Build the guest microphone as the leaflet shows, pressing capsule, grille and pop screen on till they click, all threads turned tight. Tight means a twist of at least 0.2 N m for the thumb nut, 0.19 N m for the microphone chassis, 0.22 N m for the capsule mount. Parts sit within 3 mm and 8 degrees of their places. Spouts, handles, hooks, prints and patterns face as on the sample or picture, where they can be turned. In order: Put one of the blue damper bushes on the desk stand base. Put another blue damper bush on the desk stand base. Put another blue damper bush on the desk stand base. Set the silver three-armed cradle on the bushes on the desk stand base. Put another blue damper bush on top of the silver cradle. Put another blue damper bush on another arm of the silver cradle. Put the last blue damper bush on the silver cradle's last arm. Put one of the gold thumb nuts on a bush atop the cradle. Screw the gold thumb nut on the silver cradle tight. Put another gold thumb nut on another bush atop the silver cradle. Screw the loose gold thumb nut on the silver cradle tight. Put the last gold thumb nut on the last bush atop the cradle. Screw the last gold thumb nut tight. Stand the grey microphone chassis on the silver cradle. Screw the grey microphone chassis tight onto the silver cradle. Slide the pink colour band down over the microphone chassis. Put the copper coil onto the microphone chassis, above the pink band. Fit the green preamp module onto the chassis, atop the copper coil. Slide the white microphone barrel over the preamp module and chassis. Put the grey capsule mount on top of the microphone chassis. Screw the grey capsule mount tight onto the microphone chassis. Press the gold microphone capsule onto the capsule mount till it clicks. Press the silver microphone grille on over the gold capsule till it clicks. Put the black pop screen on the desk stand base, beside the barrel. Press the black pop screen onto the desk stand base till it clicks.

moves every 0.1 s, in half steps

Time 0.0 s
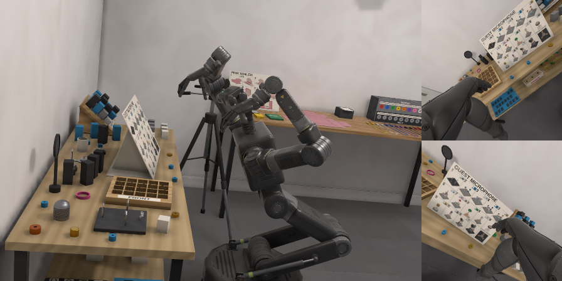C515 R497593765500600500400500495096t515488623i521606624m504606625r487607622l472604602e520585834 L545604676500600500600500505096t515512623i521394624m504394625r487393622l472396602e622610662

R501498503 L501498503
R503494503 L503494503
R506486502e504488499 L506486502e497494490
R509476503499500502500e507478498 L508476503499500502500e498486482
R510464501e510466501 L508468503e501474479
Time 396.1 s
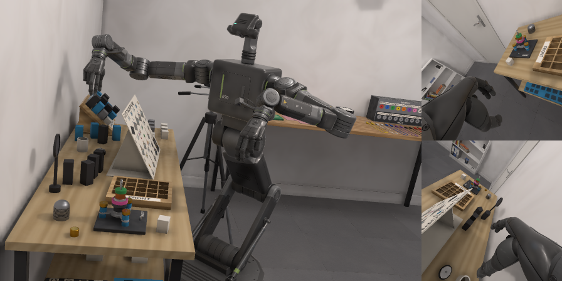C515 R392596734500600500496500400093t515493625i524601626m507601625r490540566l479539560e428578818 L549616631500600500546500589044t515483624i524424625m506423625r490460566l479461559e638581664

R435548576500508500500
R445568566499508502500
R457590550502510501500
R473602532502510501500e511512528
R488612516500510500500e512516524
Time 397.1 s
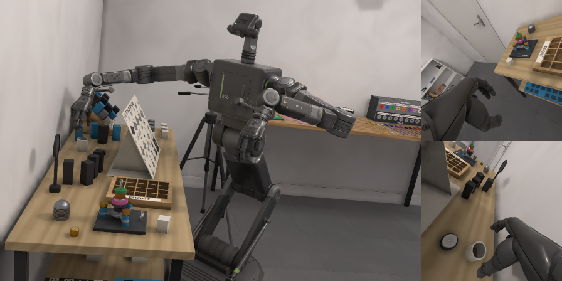C515 R379644750501600500480500402093t515493625i524601626m507601625r490540566l479539560e433587830 L549616631500600500546500589044t515483624i524424625m506423625r490460566l479461559e638581664

R501544498
R501524498
R502510501500500500500
R502502501
hold
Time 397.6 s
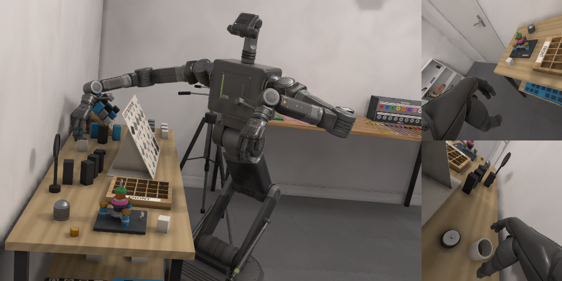C515 R378651750500600500479500402093t515493625i524601626m507601625r490540566l479539560e433589829 L549616631500600500546500589044t515483624i524424625m506423625r490460566l479461559e638581664

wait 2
R501496498
R502496497
hold
R502498497
hold
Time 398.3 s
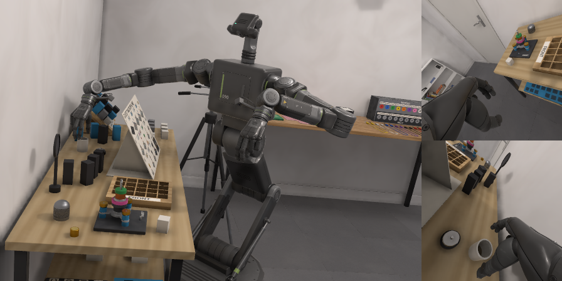C515 R379651750500600500479500402093t515493625i524601626m507601625r490540566l479539560e433589829 L549616631500600500546500589044t515483624i524424625m506423625r490460566l479461559e638581664

hold
R502510501t500501500i500498500m500497500
R503524502t500507500i500492500m500492500
R503532502t500510500i500489500m500488500
R502528501t500510499i500490499m500488500
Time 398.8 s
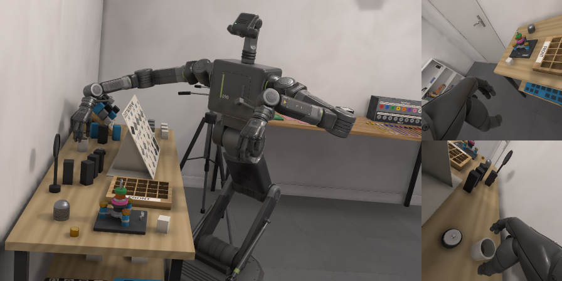C515 R379655750500600500479500402078t515500625i524593626m507593625r490540566l479539560e433591828 L549616631500600500546500589044t515483624i524424625m506423625r490460566l479461559e638581664

R500520500t500509499i500490499m500488500
R501514498t500510500i500489500m500488500
Rt500512500i500487500m500488500
Rt500511500i500489500m500495500
R502498501t500498500i500495500m500495500
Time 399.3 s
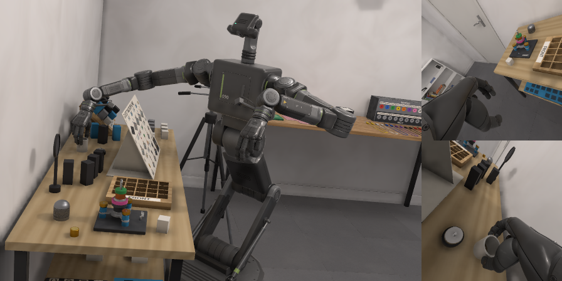C515 R379659750500600500479500402045t515515624i524575625m507576625r490540566l479539560e434593827 L549616631500600500546500589044t515483624i524424625m506423625r490460566l479461559e638581664

Rt500501500i500499500m500497499
Rt501510498i500497499m499494498r500501498l500500498
Rt502520497i499493499m499493498r500500497
Rt501520497i499492499m500492498r500500497l501500497
Rt501520496i499489498m500489497r500500497
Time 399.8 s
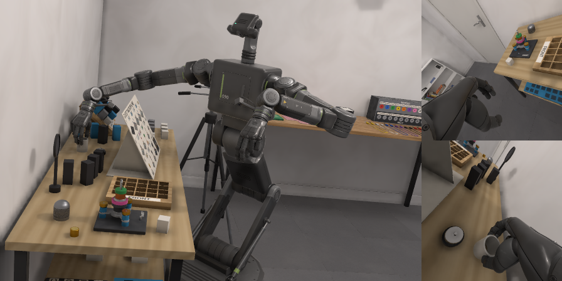C515 R379659750500600500479500402042t515517624i524574625m506574625r490540563l479539557e434593827 L549616631500600500546500589044t515483624i524424625m506423625r490460566l479461559e638581664

Rm500488497r500500497l501501497
Rt501520496i499489498r500500497
Rm500489497r500500497l500500498
Rr500501497l500500498
R500494500
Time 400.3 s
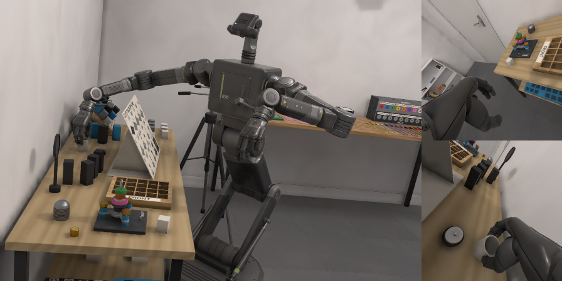C515 R379659750500600500479500402042t515516624i524573625m506573625r490540559l479540554e434593827 L549616631500600500546500589044t515483624i524424625m506423625r490460566l479461559e638581664

R500480500
R500460500r500501498l500501499
R503436500
R503416500
R502404501r499502499l500501499
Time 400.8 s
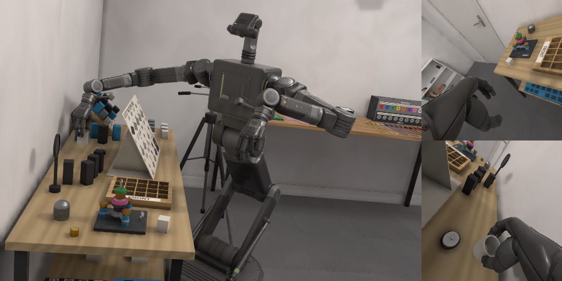C515 R379647750500600500479500402042t515516624i524573625m506573625r490542556l478541552e433588830 L549616631500600500546500589044t515483624i524424625m506423625r490460566l479461559e638581664

R500400500
R501402498e495466506
R503408500
R503426500
R502444501
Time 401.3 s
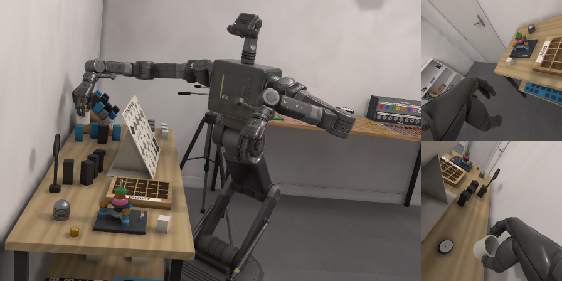C515 R379626750500600500479500402042t515516624i524573625m506573625r490543556l478542551e432581832 L549616631500600500546500589044t515483624i524424625m506423625r490460566l479461559e638581664

R500468500
hold
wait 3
R503498500
hold
R503500500
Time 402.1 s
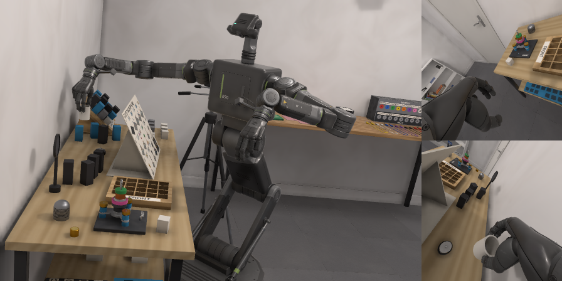C515 R379621750500600500479500402042t515516624i524573625m506573625r490543556l478542551e432580831 L549616631500600500546500589044t515483624i524424625m506423625r490460566l479461559e638581664

hold
hold
hold
B502502500
B508508500
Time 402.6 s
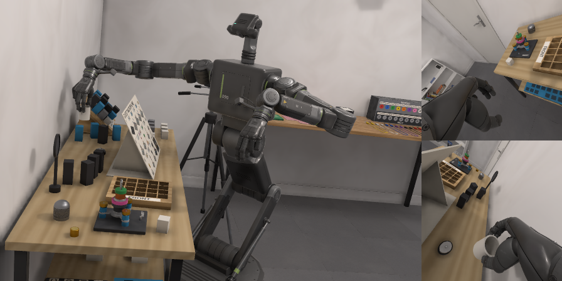C515 R379621749500600500479500402042t515516624i524573625m506573625r490543556l478542551e432580831 L549615631500600500546500589044t515483624i524424625m506423625r490460566l479461559e638581663

R501496498 B517516500
B526525500
B534532500
B541539500
B545542499
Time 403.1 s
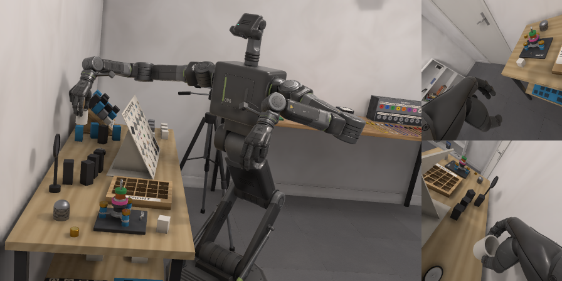C515 R381621730500600500479500402042t515516624i524573625m506573625r490543556l478542551e434580811 L551616611500600500546500589044t515483624i524424625m506423625r490460566l479461559e640581644

B547545499
B548546500
B547546500
B544542500
Rt500521496 B541539499
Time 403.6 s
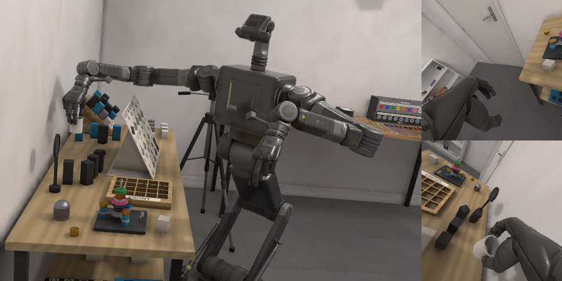C515 R385621693500600500479500402042t515516624i524573625m506573625r490543556l478542551e438580778 L555616574500600500546500589044t515483624i524424625m506423625r490460566l479461559e644581610

B535533500
B527526500
B519518500
B510509500
hold
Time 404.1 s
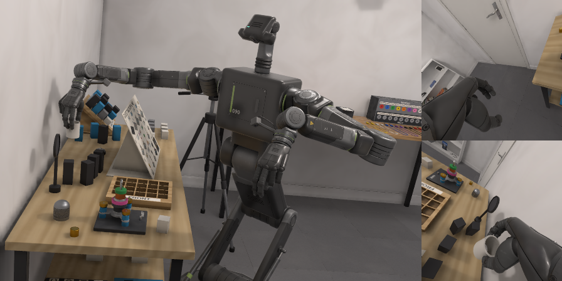C515 R386621678500600501479500402042t514516624i524572625m506573625r490543556l478542551e440580760 L557616558500600500546500589044t515483624i524424625m506423625r490460566l479461559e646581592

hold
hold
hold
hold
hold
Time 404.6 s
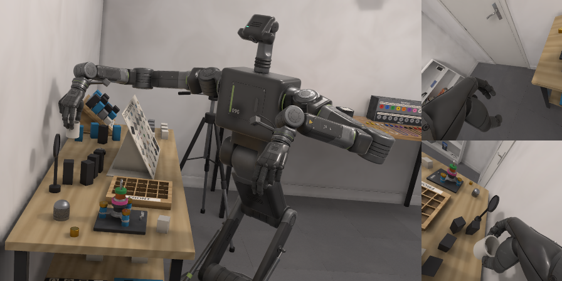C515 R386621679500600500479500402042t514516624i524572625m506573625r490543556l478542551e439580760 L556616559500600500546500589044t515483624i524424625m506423625r490460566l479461559e645581592

hold
hold
R502494501500502500500
R503478500500508500500
R506458495500516500500
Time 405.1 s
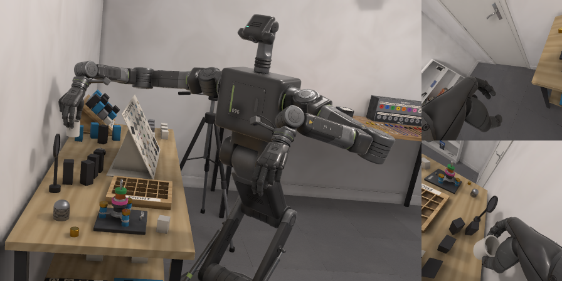C515 R386618678500600500475500403042t514516624i524572625m506573625r490543556l478542551e439580760 L556616559500600500546500589044t515483624i524424625m506423625r490460566l479461559e645581592

R516436479500526500500t502521496
R530428457500534500500
R548440434500540500500
R560462418500540500500
R565482408500540500500
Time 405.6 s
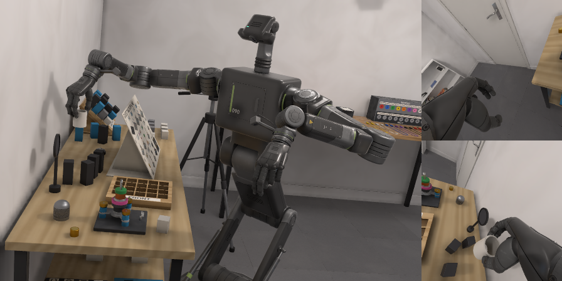C515 R396605664500600500446500416042t514516624i524572625m506573625r490543556l478542551e437579755 L556616559500600500546500589044t515483624i524424625m506423625r490460566l479461559e645581592

R565496408500540500500
R566506407500540500500
R563510410500540500500
R566512410500540500500e493516400
R566510410498540499500
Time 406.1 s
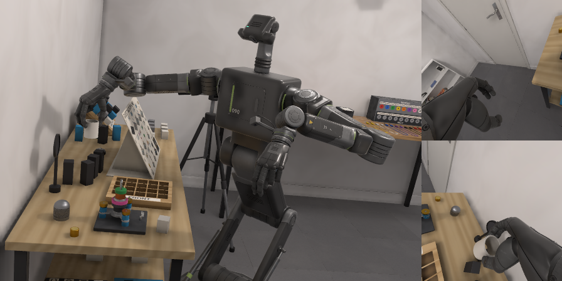C515 R413607640500600501420500440042t514516624i524572625m506573625r490543556l478542551e434584733 L556616559500600500546500589044t515483624i524424625m506423625r490460566l479461559e645581592

R566510410499540502500
R565510411500540500500
R563510410500540500500
R565510411500540500500t503521496i498489497
R565510411500540500500e548496378
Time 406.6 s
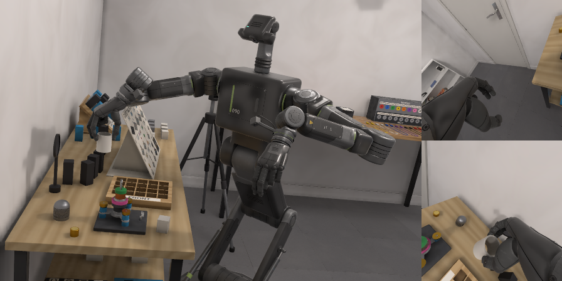C515 R428610618500600500405500468042t515516624i524572625m506573625r490543556l478542551e440587701 L556616559500600500546500589044t515483624i524424625m506423625r490460566l479461559e645581592

R565510411500538500500e558490381
R565512411500540500500e571486380
R565512414500540500500e580478388
R563512414499540502500e590468395
R555514421499538502500e599466402
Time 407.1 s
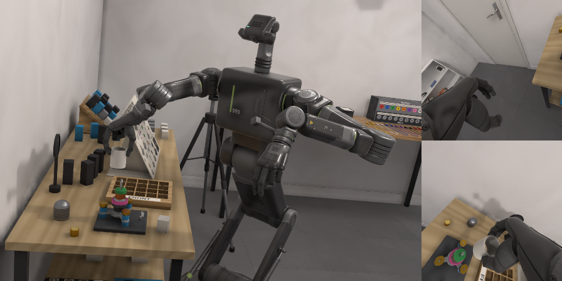C515 R444614595500600501400500504042t516516624i523572625m506573625r490543556l478542551e459582671 L556616559500600500546500589044t515483624i524424625m506423625r490460566l479461559e645581592

R542518444499530502500e587478425
R525522471500522500500e560486458
R507520490498512499500e529492479
R500516500e509496492
R498508503t500521496m500490497
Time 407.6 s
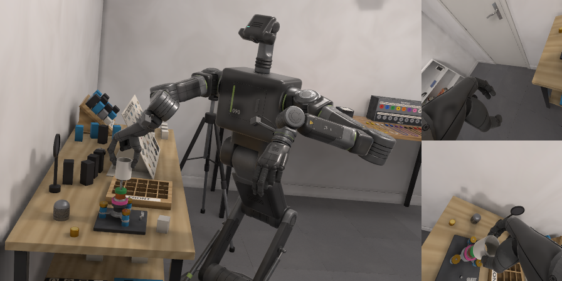C515 R451620586500600500402500521042t516516624i523572625m506573625r490543556l478542551e472578660 L556616559500600500546500589044t515483624i524424625m506423625r490460566l479461559e645581592

hold
hold
hold
hold
hold
R498498506
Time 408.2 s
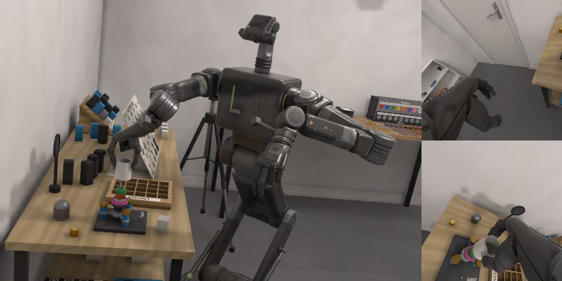C515 R451620586500600500402500521042t515516624i523572625m506573625r490543556l478542551e472578660 L556616559500600500546500589044t515483624i524424625m506423625r490460566l479461559e645581592

R497498508
hold
R499496504
hold
hold
R499508504
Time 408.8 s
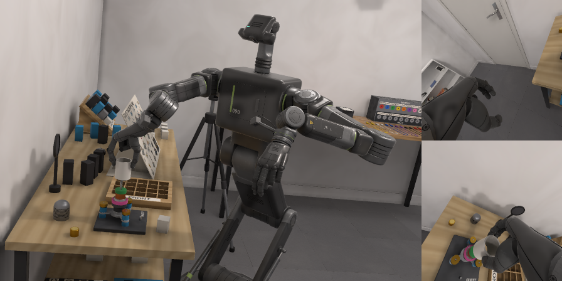C515 R450620587500600500402500521042t515516624i523572625m506573625r490543556l478542551e471578661 L556616559500600500546500589044t515483624i524424625m506423625r490460566l479461559e645581592

R496520505t501522496
R496530505e500504500
R498528503e500496497
R499526504e498496499
R499526504e500504500
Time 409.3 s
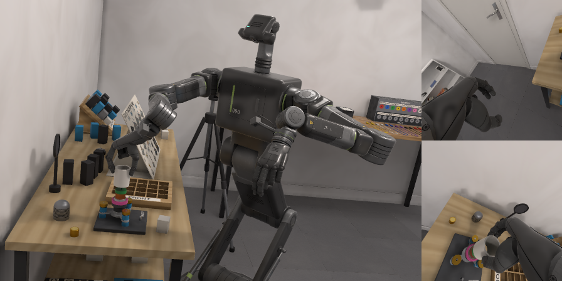C515 R450627587500600500402500521042t514516624i523572625m506573625r490543556l478542551e470579661 L556616559500600500546500589044t515483624i524424625m506423625r490460566l479461559e645581592

R500522503e504504498
R500518503e505502496
hold
hold
hold
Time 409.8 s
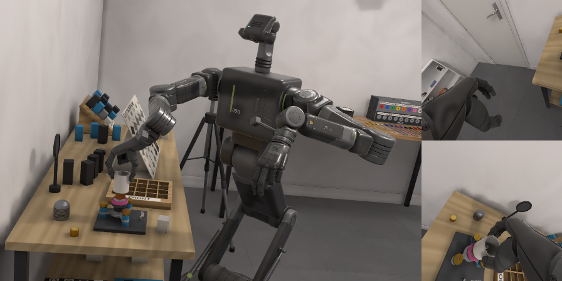C515 R450631587500600500402500521042t514516624i523572625m506573625r490543556l478542551e471580661 L556616559500600500546500589044t515483624i524424625m506423625r490460566l479461559e645581592

R499508504
R499520504
R500526503e505504496
R500524503e506500492
R499520502
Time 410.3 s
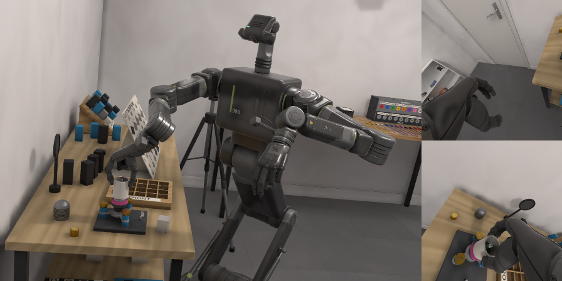C515 R450637587500600500402500521042t514516624i523572625m506573625r490543556l478542551e471581661 L556616559500600500546500589044t515483624i524424625m506423625r490460566l479461559e645581592

R500516503
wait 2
R499500504
hold
Rt501517497i499492499m500492498
R499498504t500506500i500497500m500497500
R499496504t500499500i500501500m500501500
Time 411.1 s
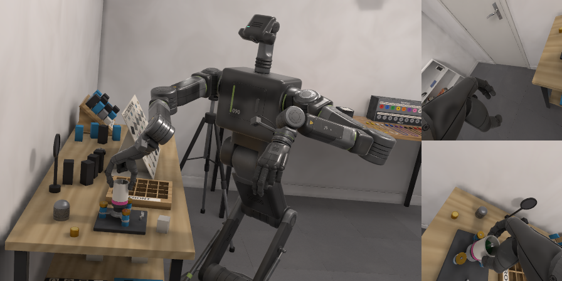C515 R450638587500600500402500521043t514515625i524573625m506573626r490543556l478542551e471582661 L556616559500600500546500589044t515483624i524424625m506423625r490460566l479461559e645581592

Rt500499500i500501500m500501500
R500492503t500499500i500502500m500502500
R499478504500496500500t500498500i500502500m500502500
R498458506499490502500t500496500i500505500m500506500r500499501l500499501
R494432515499482502500t500498500i500505500r500499502l500500503
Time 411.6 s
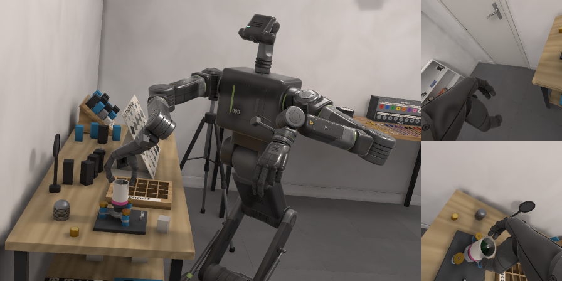C515 R450634587500600500402500517050t514512625i524576625m506577626r490543556l478541551e469580662 L556616559500600500546500589044t515483624i524424625m506423625r490460566l479461559e645581592

R488410526500476500500t501500500r500498506l500499503
R481400535501472498500i500502500r500499504l501498506e438448546
R479398541500472500500t500502500r501497504e439448554
R477398547500474500500r500498503l500500503e444448553
R475400549500474500500r500499503l501500502e450452555
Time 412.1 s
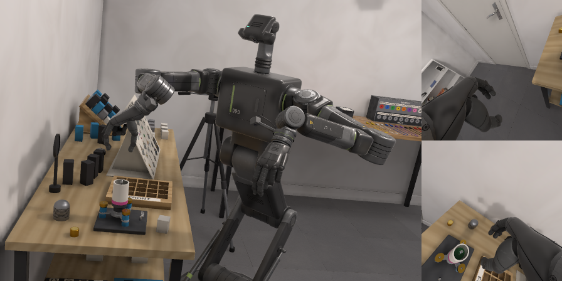C515 R445610596499600500400499495053t515513624i524580625m506581626r490539563l478539558e454568675 L556616559500600500546500589044t515483624i524424625m506423625r490460566l479461559e645581592

R474400551501474498500e456456557
R473400552501472498500r500500502e461458558
R473404552500472500500r500501501e464458561
R472410549500474500500r500501501e472458557
R477422543500480500500r500501501
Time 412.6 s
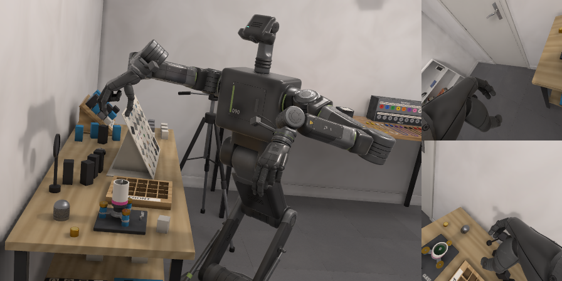C515 R438583609499600500405499469053t515513625i524580625m506581626r490540565l479539559e444557690 L556616559500600500546500589044t515483624i524424625m506423625r490460566l479461559e645581592

R485442534500486500500
R491468518500492500500
R497488508
hold
hold
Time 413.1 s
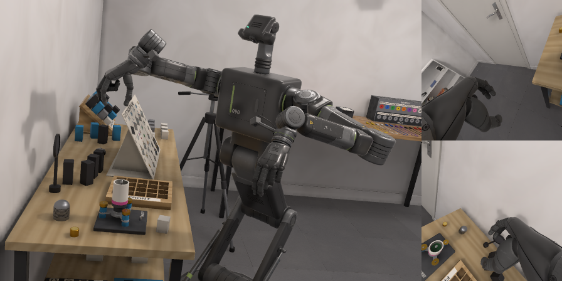C515 R436578612499600500407500464053t515513625i524580625m506581626r490540566l479539559e442554695 L556616559500600500546500589044t515483624i524424625m506423625r490460566l479461559e645581592

hold
B496496500
B490489500
R498496509498500499500 B482481500
B474474500
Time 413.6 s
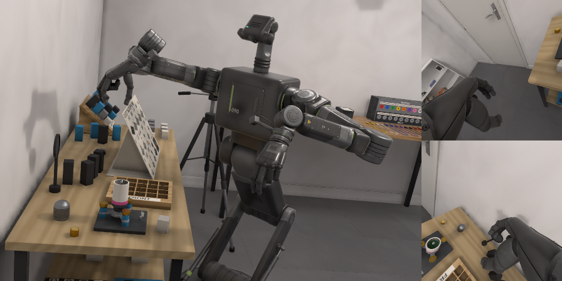C515 R435578619500600500407500464053t515513625i524580625m506581626r490540566l479539559e441554701 L555616565500600500546500589044t515483624i524424625m506423625r490460566l479461559e644581597

B467467500
B462461500
B458456500
B455453500
R500500500 B453451500
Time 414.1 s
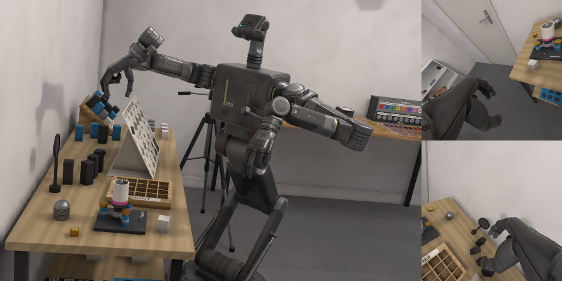C515 R431578650500600500407500464053t515513625i524580625m506581626r490540566l479539559e437554730 L551616597500600500546500589044t515483624i524424625m506423625r490460566l479461559e640581626

B452450500
B452450500
B454453500
B457456500
B460459500
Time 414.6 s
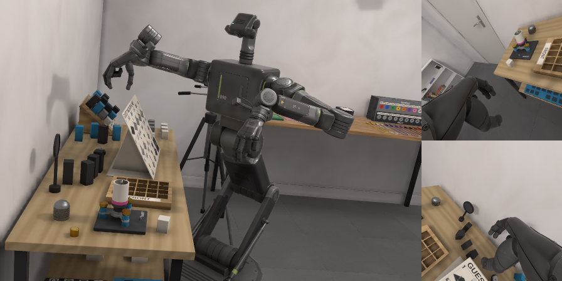C515 R426578682500600500407500464053t515513625i524580625m506581626r490540566l479539559e432554764 L546616628500600500546500589044t515483624i524424625m506423625r490460566l479461559e635581661

B466465500
B472471500
B479479500
B486486500
hold
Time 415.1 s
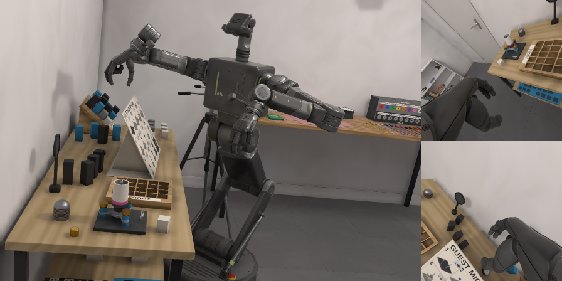C515 R424578702500600499407500464053t515513625i524580625m506581626r490540566l479539559e429554783 L544615649500600500546500589044t515483624i524424625m506423625r490460566l479461559e633581680

hold
hold
hold
hold
hold
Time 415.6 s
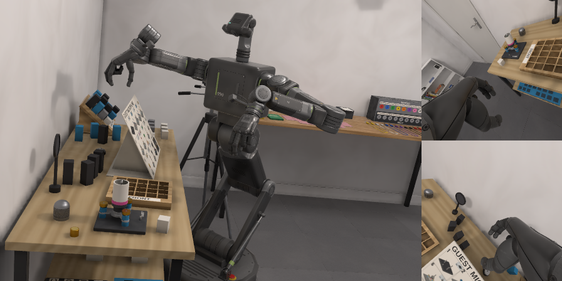C515 R424578700500600500407500464053t515513625i524580625m506581626r490540566l479539559e429554783 L544616647500600500546500589044t515483624i524424625m506423625r490460566l479461559e633581680

hold
hold
hold
hold
R500496503 L500496503
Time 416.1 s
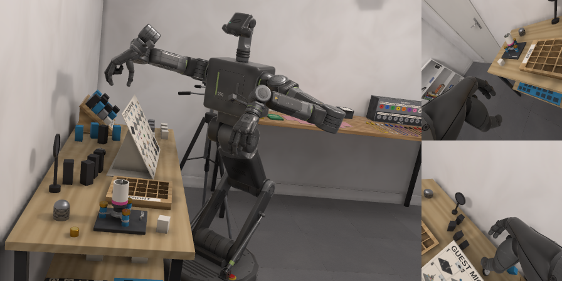C515 R424578701500600500407500464053t515513625i524580625m506581626r490540566l479539559e429554783 L544616647500600500546500589044t515483624i524424625m506423625r490460566l479461559e633581681

Re501504498 Le498506499
Re500508497 L499494504e498514496
R499498504e501514496 Le495522494
R499494504e502516494 Le493524492
Re502518491 L500494503e493528492
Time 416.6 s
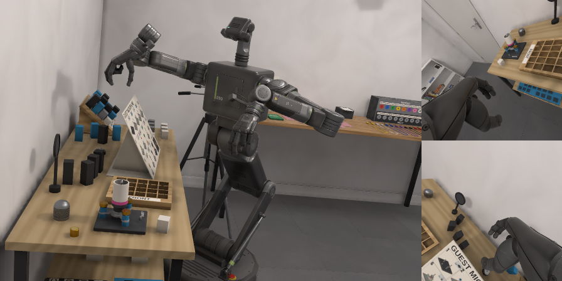C515 R424578701500600500407500464053t515513625i524580625m506581626r490540566l479539559e429557783 L544616648500600500546500589044t515483624i524424625m506423625r490460566l479461559e632585680

Re502518491 Le493528492
Re502516491 Le492528491
Re502516491 Le493528490
R500498503e502520491 Le490532487
Re501522488 Le488536486
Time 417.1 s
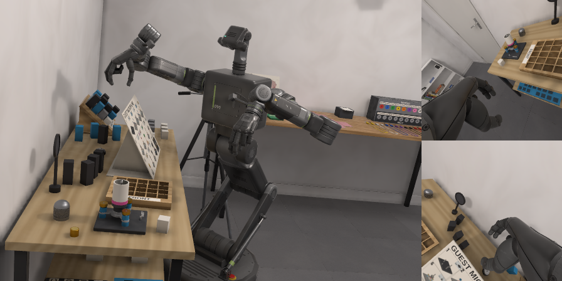C515 R424578701500600500407500464053t515513625i524580625m506581626r490540566l479539559e430562780 L544615648500600500546500589044t515483624i524424625m506423625r490460566l479461559e630593677

Re501522488 L499498502e487536485
Re501522488 Le487536485
R499498504e500520490 Le487530488
R500498503e500514493 Le490522490
R500500503e501510496 L500498503e495514494
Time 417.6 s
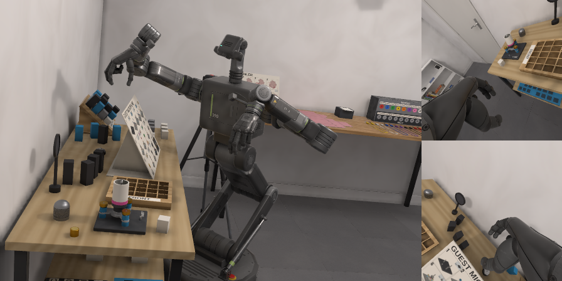C515 R424577701500600500407500464053t515513625i524580625m506581626r490540566l479539559e430567778 L544615647500600500546500589044t515483624i524424625m506423625r490460566l479461559e627601674

Le498510496
hold
R499498504
hold
hold
hold
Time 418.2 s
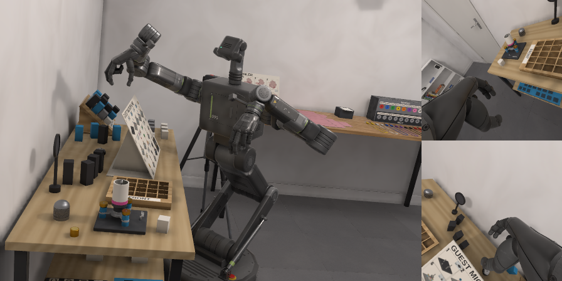C515 R424578701500600500407500464053t515513625i524580625m506581626r490540566l479539559e430567778 L544615648500600500546500589044t515483624i524424625m506423625r490460566l479461559e626602673

R495510514500486500500t500495500i500506500m500505500e486504525
R489522524500470500500t500489500i500511500m500511500e473508552
R478538546500452500500t500484500i500515500m500515500
R470554560498438499500t500485500i500514500m500515500
R465568572498430499500i500509500
